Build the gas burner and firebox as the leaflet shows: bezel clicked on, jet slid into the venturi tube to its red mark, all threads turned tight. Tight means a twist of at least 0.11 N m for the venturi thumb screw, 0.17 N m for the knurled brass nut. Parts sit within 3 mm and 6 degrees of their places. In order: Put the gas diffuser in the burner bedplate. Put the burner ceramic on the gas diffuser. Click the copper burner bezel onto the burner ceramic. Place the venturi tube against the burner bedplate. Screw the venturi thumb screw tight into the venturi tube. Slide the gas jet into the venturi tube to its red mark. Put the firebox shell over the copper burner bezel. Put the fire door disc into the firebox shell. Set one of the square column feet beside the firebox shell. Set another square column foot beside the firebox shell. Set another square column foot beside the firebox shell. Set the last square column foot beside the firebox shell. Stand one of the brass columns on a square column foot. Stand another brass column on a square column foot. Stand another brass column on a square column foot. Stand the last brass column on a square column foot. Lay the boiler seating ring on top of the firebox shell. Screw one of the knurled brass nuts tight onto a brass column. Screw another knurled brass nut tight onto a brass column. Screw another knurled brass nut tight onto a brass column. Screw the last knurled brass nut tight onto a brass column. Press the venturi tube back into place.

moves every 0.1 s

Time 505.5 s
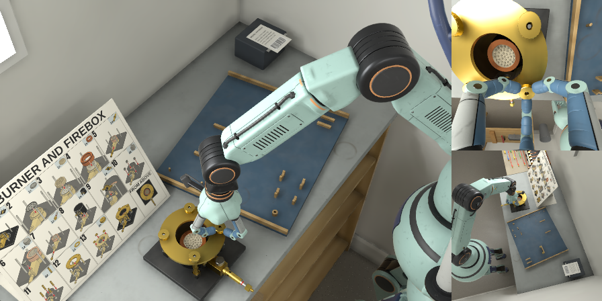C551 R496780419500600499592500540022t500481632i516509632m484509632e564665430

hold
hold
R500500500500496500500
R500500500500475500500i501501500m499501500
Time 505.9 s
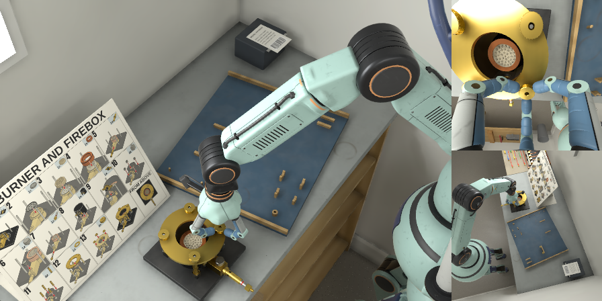C551 R496780419501600499588500547025t500479632i517510632m483510632e564665430

R500500500500453500500
R500500500500444500500m499501500
R500500500500442500500t500500501
R500500500500442500500t500499501i501501501
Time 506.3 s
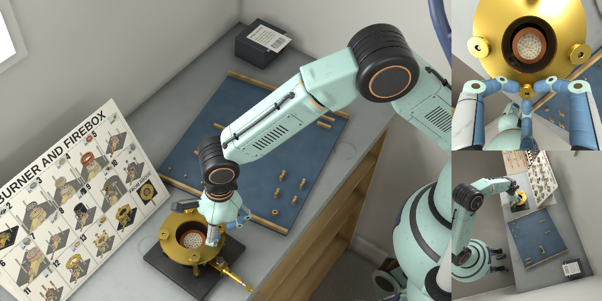C551 R496780419501600499522500598027t500479632i518510632m482511632e564665430

R500500500500442500500
R500500500500443500500
R500500500500442500500
R500500500500442500500
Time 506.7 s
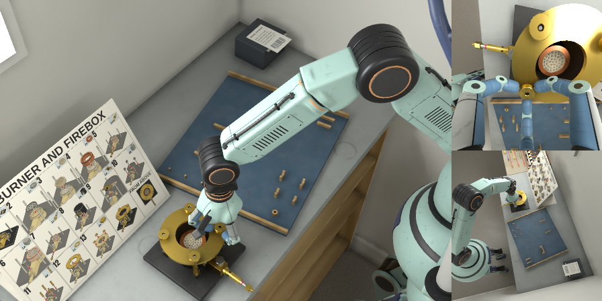C551 R497780419501600500448501585028t500478633i519511633m482511632e564665430

R500500500499442500500
R500500500499442500500
R500500501500442500500
R500500500500442500500
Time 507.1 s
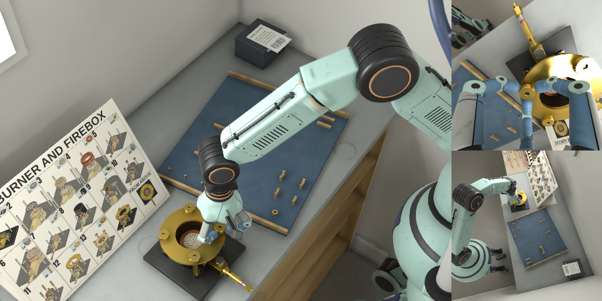C551 R497780419501600499401501513028t500478633i519511633m482511632e564665430

R500500500500442500500
R500500500500443501500
R500500500500442500500
R500500500500441500500
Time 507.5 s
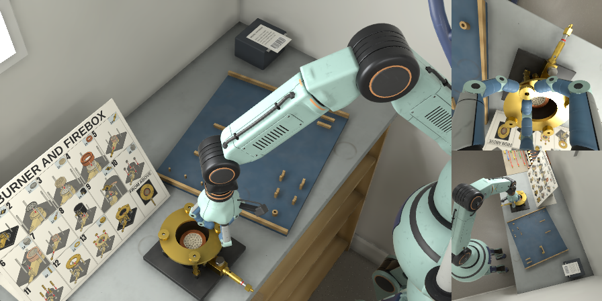C551 R497780419501600499436500423028t500478633i519511633m482511632e564665430

R500500500500442500500
R500500500500442500500
R500500500500442500500
R500500500500443500500
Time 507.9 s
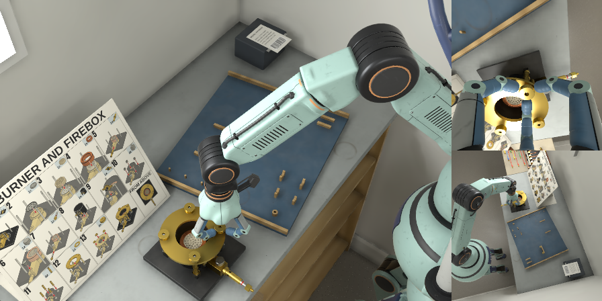C551 R497780419501600499519499402028t500478633i519511633m482511632e564665430

R500500500500442501500
R500500500500442501500
R500500500500442500500
R500500500500441500500
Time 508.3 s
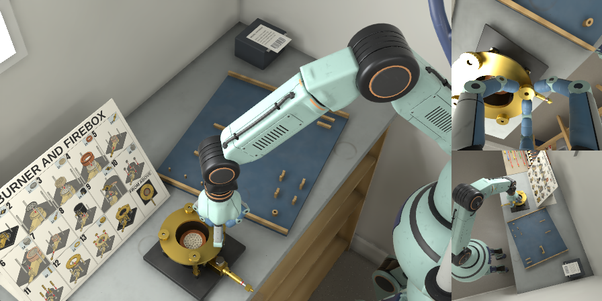C551 R496780419501600499588499453028t500478633i519511633m482511632e564665430

R500500500500445500500t500505500i496497500m504497500
R500500500500467500500
R500500500500489500500t500505500i496497500m504498500
Rt500501499i498499498m502499498
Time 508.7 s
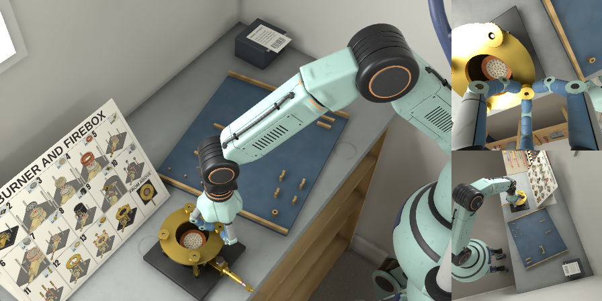C551 R496780419501600499600499493021t500482633i516509633m484509633e564665430

Rt500503497i495497496m505497496
Rt500505495i492495493m509495493
R500500500500504500500i492495495m508496495
R500500500500525500500t500505497
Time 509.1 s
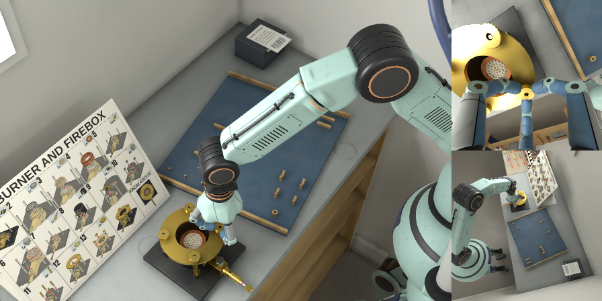C551 R497780419501600499600499490019t500482631i515509631m485509631e564665430

R500499500500547500500i493496496
R500499500500556500500
R500499500500558500500m506495496
R500499500500558500500
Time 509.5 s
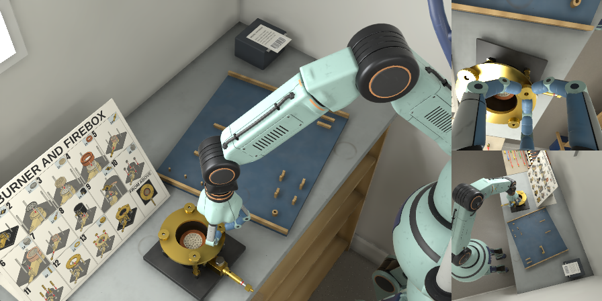C551 R496780419501600499563499423019t500482631i515508632m485509631e564665430

R500500500500559500500
R500500500500558499500
R500499501500558499500
R501499501500558500500
